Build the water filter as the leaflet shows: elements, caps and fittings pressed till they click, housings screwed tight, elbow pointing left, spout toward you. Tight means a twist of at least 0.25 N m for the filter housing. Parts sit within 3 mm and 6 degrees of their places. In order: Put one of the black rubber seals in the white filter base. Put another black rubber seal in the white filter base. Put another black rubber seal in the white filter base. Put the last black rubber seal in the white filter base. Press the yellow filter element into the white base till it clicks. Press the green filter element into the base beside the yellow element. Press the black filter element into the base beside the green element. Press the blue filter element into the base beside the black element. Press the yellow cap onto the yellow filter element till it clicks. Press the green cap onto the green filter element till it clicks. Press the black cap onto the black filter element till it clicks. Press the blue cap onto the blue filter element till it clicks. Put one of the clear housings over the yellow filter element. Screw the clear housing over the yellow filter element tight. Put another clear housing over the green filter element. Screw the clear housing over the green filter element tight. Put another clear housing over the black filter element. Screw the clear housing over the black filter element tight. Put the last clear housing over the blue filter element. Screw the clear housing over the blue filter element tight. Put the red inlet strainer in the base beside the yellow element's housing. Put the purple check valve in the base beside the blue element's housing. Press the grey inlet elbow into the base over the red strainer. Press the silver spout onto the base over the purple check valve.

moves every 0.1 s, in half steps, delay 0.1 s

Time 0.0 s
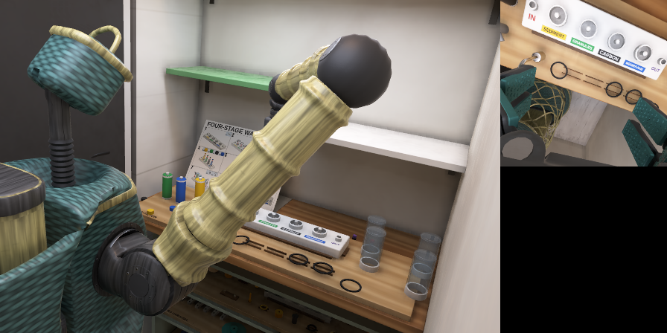C519 R528595533500600500591500460112e543511415

hold
R498494501
R500480500e500482500
R500464500e500464500
R498452501e500456500
R497450499e497456499
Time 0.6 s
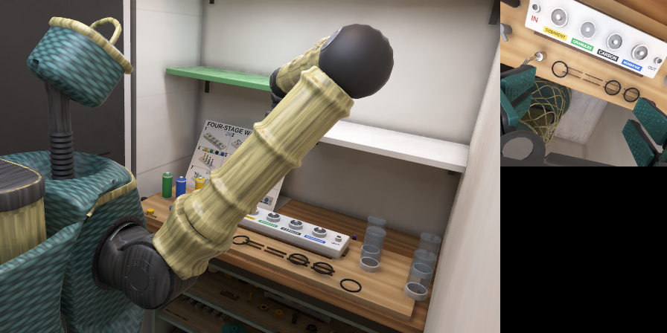C519 R528589533500600500591500460112e543507415

R500454500e497458499
R500460500e500460500
R498470501e503462503
Re503474503
hold
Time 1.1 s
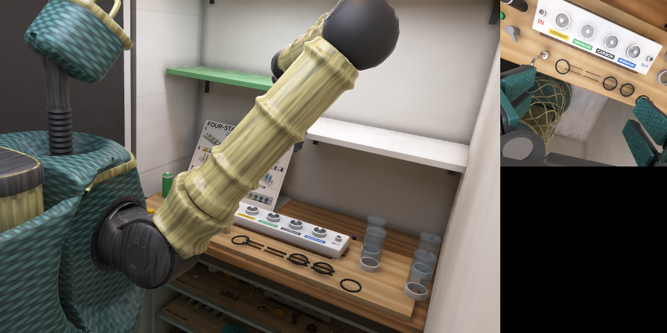C519 R528578533500600500591500460112e543496415

R500500500
hold
hold
B499500500
B492500500
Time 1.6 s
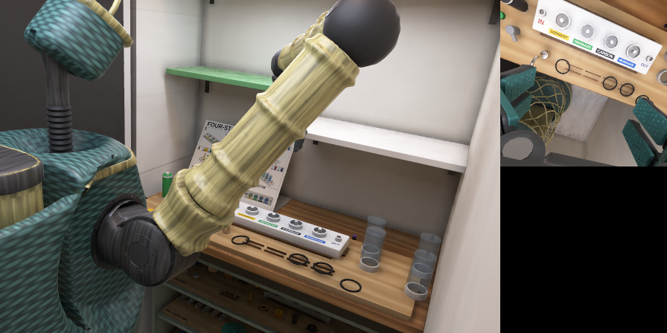C519 R528578533500600500591500460112e543495415

B479500500
B465500500
B453500499
B446500499
B443500500
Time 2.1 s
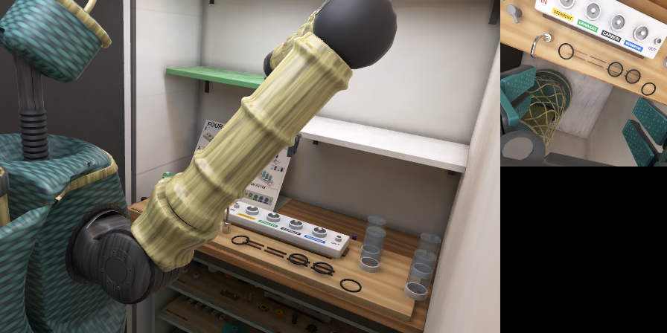C519 R521578517500600499591500459112e537495402

B445500500
B451500499
B461500499
B474500499
hold
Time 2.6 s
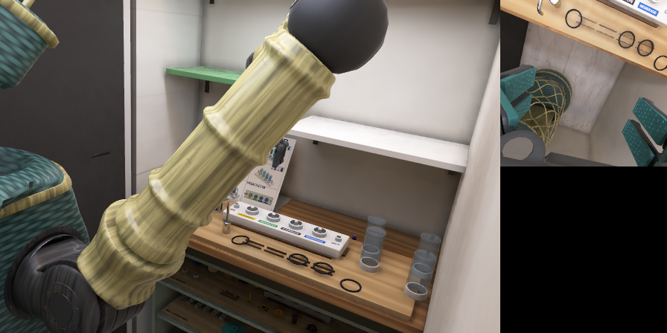C519 R510578493500600500591500459112e526495377

hold
hold
hold
R497500499500498500460
R496510511500490500460e524518513
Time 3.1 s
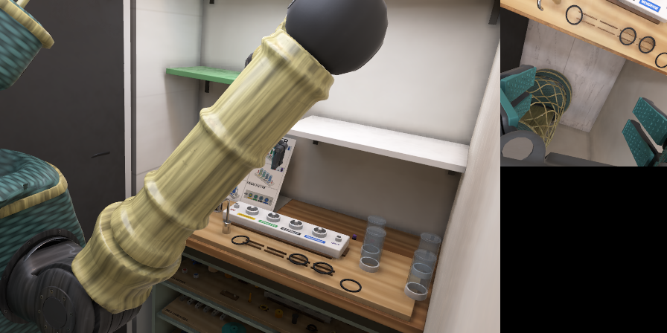C519 R510578492500600500591500459112e525495374

R494522525499480498460e542532529
R490540544498462496500e540532559
R483558563498444496500e531528582
R478574576497430495500e525530598
R479584583497422495500e523536606
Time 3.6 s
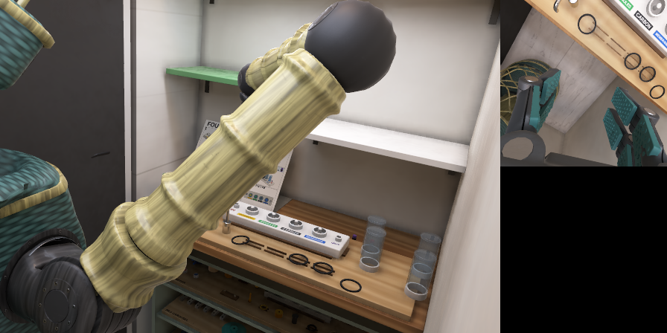C519 R507589503503600499600497493068e533501387

R484592580497420495500e521544607
R488596574496420495500e521548603
R492598570496418495500e508542598
R499602564494418496500
R504604551494420496500
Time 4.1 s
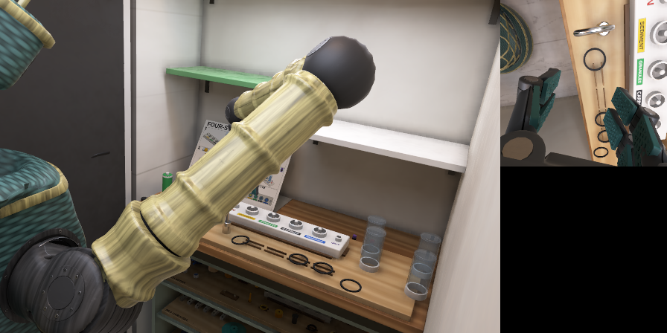C519 R504615524508600498577495564068e537512416

R511602539494424496500
R519586518494432496500
R523568503494444496500e528546518
R519546493497462497500
R514530491499478498500
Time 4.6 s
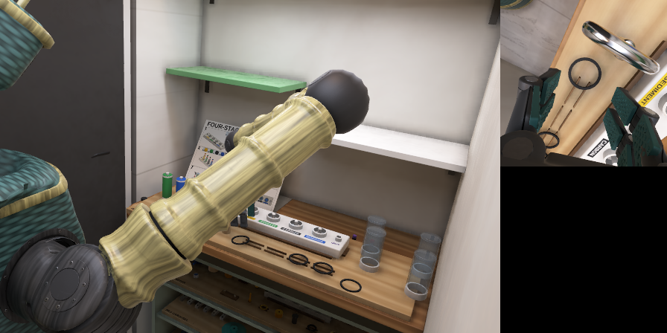C519 R508638530513599497525500597068e542526431

R506514495500488500500
hold
hold
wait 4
R499498498
hold
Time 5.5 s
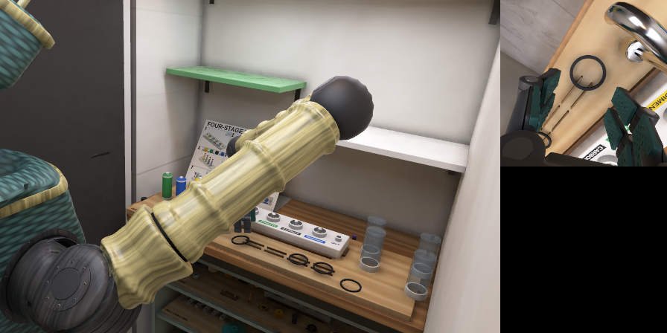C519 R510641529513599498518500598068e544529431

hold
hold
R501508502
R503520503
R506534504497500499500
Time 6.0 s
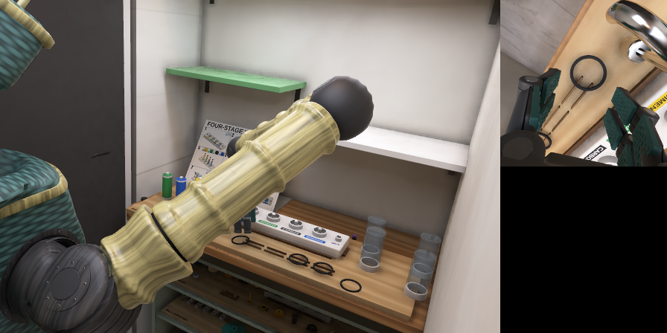C519 R510642529513599498518500598068e544529431

R508544503
R505544502e506520517
R504536500e508518512
R504522498e503512507
R502514499e502506504
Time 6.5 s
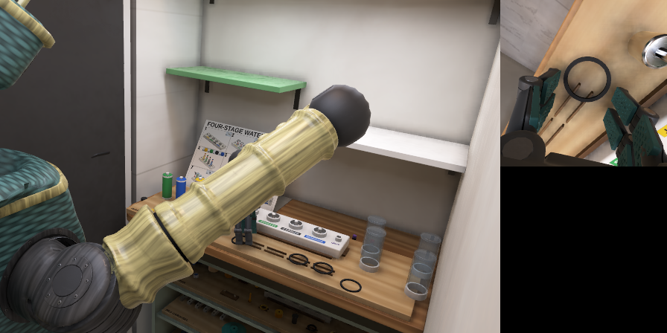C519 R512653529513599496518501598068e545533435

Re501502502
R498500501500500500475
hold
hold
hold
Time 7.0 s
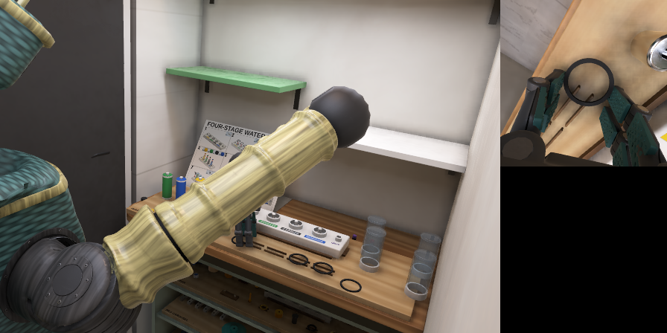C519 R512654529513599496518501598057e545534436

R500498500
R499484498
R498468501500502500500
R502454514503508501500
R506448532503518503500e492490497
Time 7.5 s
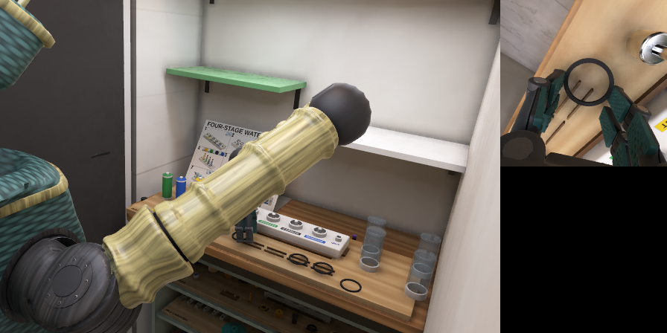C519 R512649530513599497519501598057e545532435

R514448564505536506500e488498517
R518452591507554510500e480504538
R521460607509560509500e476512553
R521474603509558509500
R517488585506548508500
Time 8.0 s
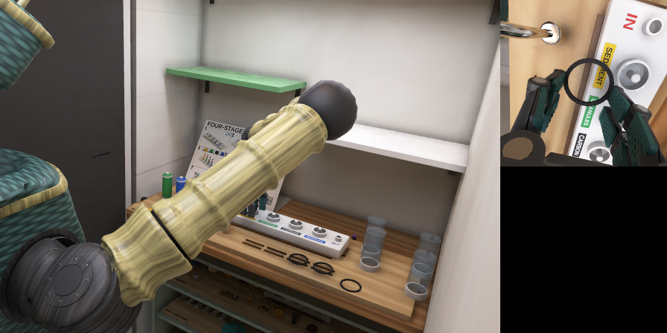C519 R516637551505600498558499582057e540532442

R512504560505536506500
R507514534503520503500
R503518512503508501500
R500514500
hold
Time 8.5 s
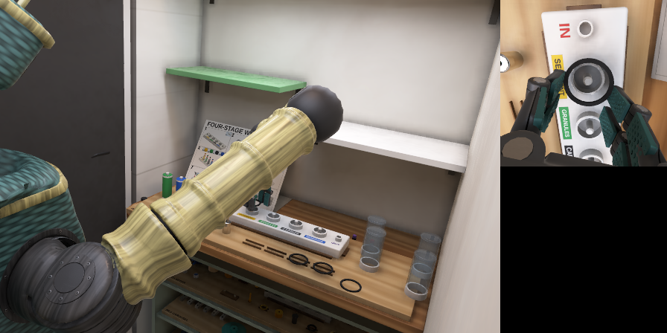C519 R519639562500600500575500566057e536536451

hold
hold
R502504499
R504512498
R502516499
R500516500
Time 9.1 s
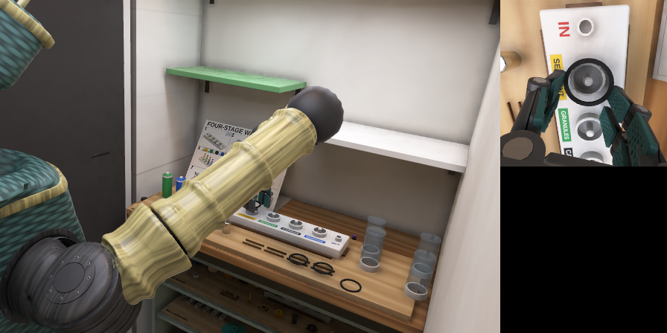C519 R519641562500600500575500566057e537537451

R499518498
R499520498e506512504
R500520500e506514504
R500516500
R498508501
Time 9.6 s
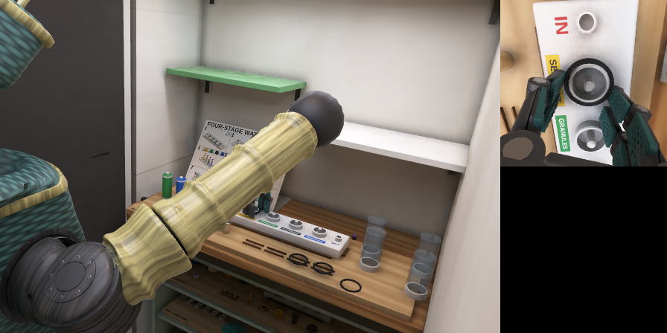C519 R519646562500600500575500566057e537540452

hold
hold
R500500500
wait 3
R498500501500500500515
R498502501500500500506
R499502498
hold
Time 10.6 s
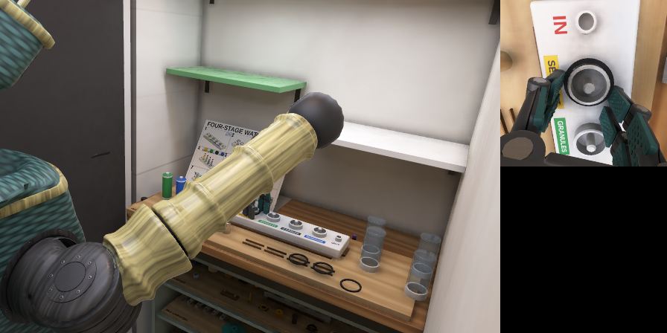C519 R519647562500600500575500566057e537540453

hold
hold
R498496501
R498482501
R501466497500500500504
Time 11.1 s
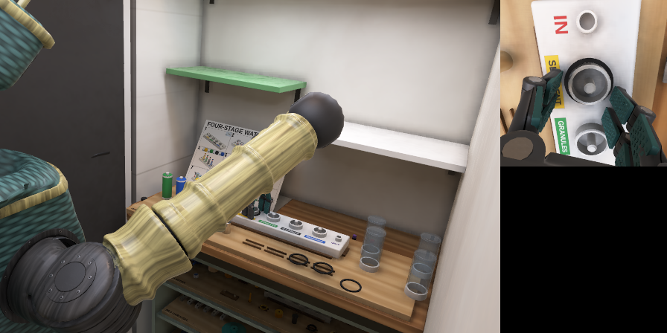C519 R519646562500600500575500566063e537540452

R505450491
R511448477
R527462453e525478444
R542480428e541484426
R554498407e548490412
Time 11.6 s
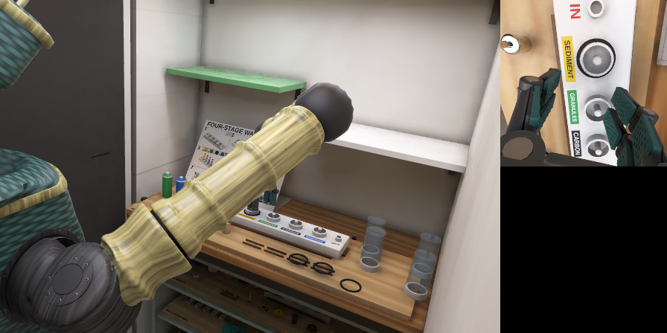C519 R524635554500600500575500566067e540534444

R559510398e551496404
R560516395e551504400
R562516395e548508399
R561516393e545512398
R556516402e539514403
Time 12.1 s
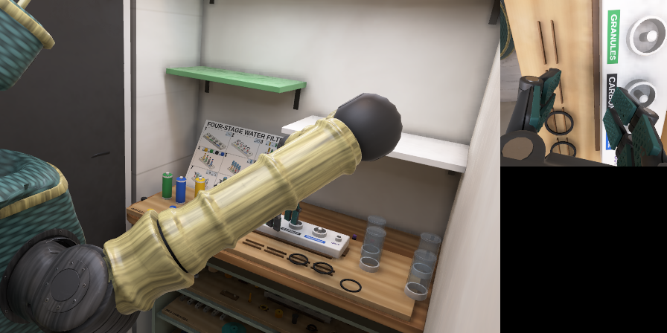C519 R540638526500600500575500566067e553534418

R547514417e530516418
R537510437e521514435
R523506459e512510459
R511504477
R505500491
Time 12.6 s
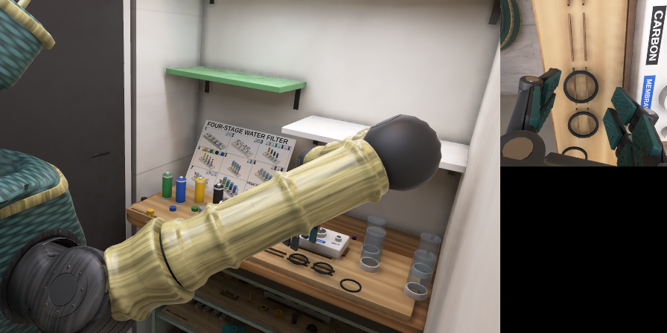C519 R551641508500600500575500566067e561538397

hold
hold
hold
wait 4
R500514500
R500532500
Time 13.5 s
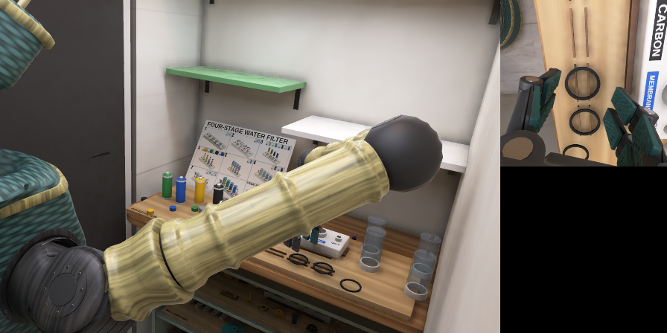C519 R551641508500600500575500566067e561538396

R500546500
R497552499
R497542499e509518509
R500524500
R499510498
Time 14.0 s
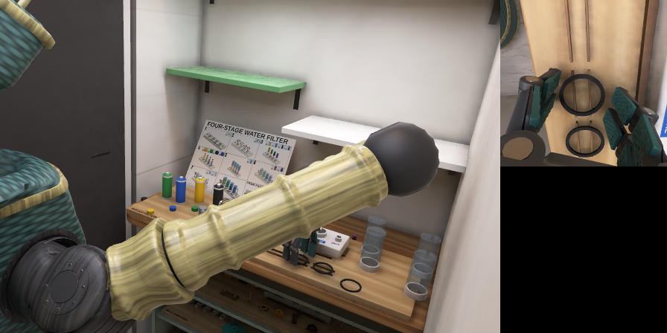C519 R551653508500600500575500566067e562541400

R497502499500500500475
hold
hold
hold
R500496500
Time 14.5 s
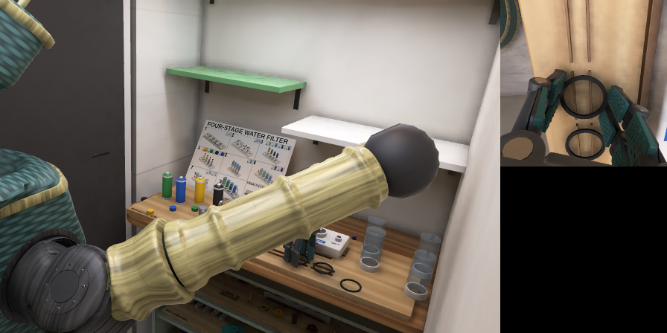C519 R551654507500600500575500566055e563542400

R496484500
R492468502
R484454512
R475450527
R463450554e478476543
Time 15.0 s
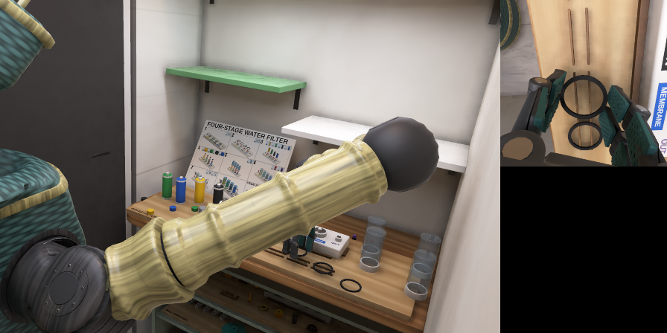C519 R549646509500600500575500566055e561539399

R454454576e472478568
R448462592e464478585
R446468598e459482592
R448472601502500499500e456486591
R453476599e459494587
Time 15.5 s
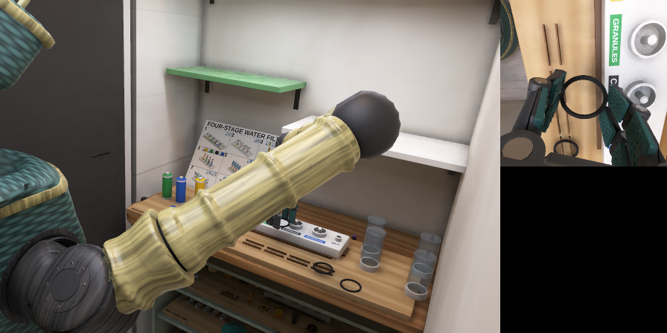C519 R536636532500600499575501566055e552533419

R466486593e462504581
R482500581e472514568
R505516564
R521528545
R525526526
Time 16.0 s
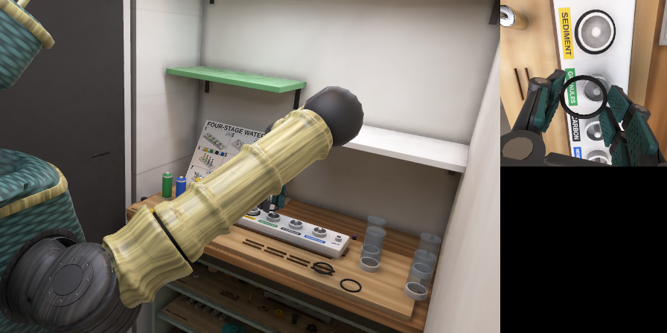C519 R531635553500600499575501566055e543535440

R519518513
R511508504
hold
hold
hold
hold
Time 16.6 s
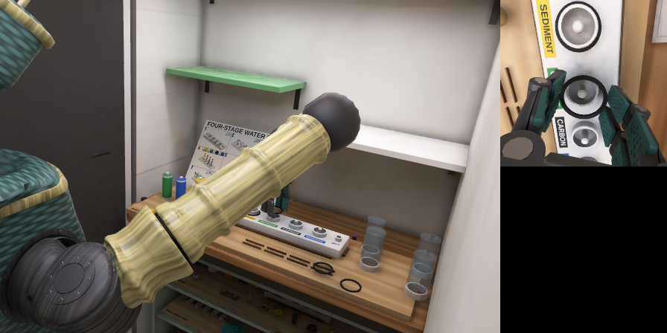C519 R534639556500600500575500566055e543538443

hold
R499506498
R498512496
R498516496
R499518498
R500520500
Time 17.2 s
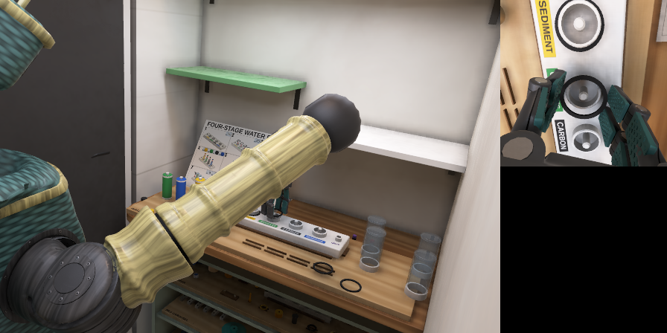C519 R534642556500600500575500566055e543539443

R498520501
R498520501
R500516500e505512502
R500510500
hold
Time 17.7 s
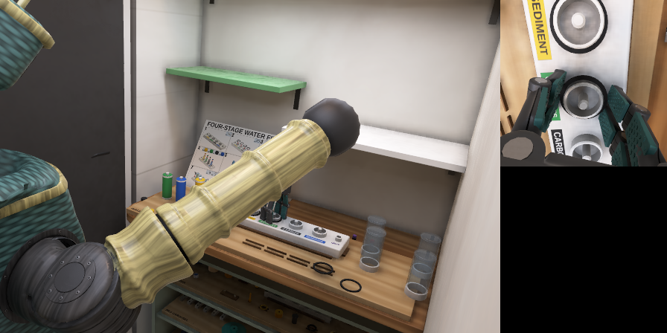C519 R534647556500600500575500566055e544541445

hold
R500500500500500500500
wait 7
R498500501500500500515
R500500500500500500508
R500502500502500499500
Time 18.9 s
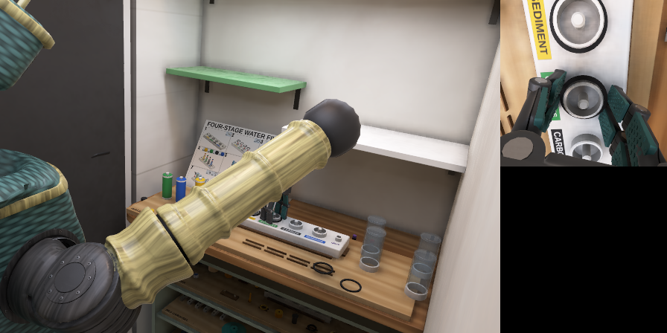C519 R534647556500600500575501566055e544542445

hold
R497498499
R498486501
R500472496500502500504
R501464478500508500500
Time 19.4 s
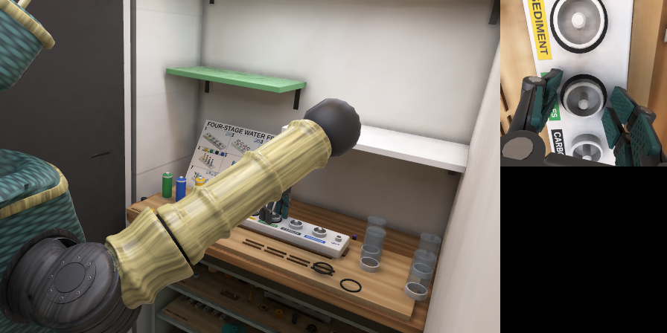C519 R534646556500600500575500566063e544541444

R503470454500514500500
R508480422500526500500e521468431
R515492394500536500500e528468408
R526498380498542501500e530470398
R535502380498544501500e528478394
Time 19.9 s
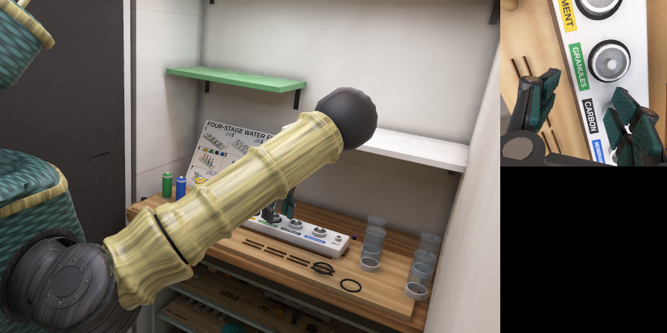C519 R536640540501600501586499550067e548533429

R548504383498544501500e528486393
R559504389498544501500e527494395
R572504399498546501500e524500403
R581506412498544501500e520506414
R581504436498538501500e515510438
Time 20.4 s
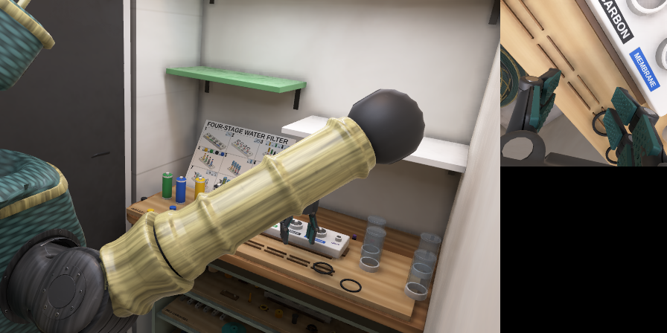C519 R551640509500600501599500511067e556530399

R574502459498532501500e511510462
R554502479497522499500e506506484
R533500491497512499500
R514498496
R504498498
